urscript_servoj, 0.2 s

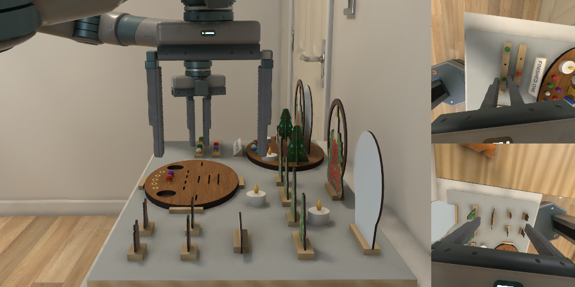R joints 65 72 -57 116 -93 101 -24, 496 -447 176, 0 0 -100, -91 42 1, 128. L joints 77 19 -87 76 -101 86 -43, 689 85 46, -1 0 -100, 99 -17 -1, 24. Torso joints 714. Camera 247 -1041 343, 39 89 -24, 92 -40 -2
servoj([1.1276, 1.2569, -1.0036, 2.0159, -1.6295, 1.7562, -0.4186]) # right
rq_move(0) # right
servoj([1.3474, 0.3342, -1.5204, 1.3234, -1.7669, 1.4968, -0.7519]) # left
rq_move(208) # left
set_torso([0.714])

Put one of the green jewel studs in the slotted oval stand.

servoj([1.3388, 0.3359, -1.5248, 1.3168, -1.7778, 1.4834, -0.7587]) # left
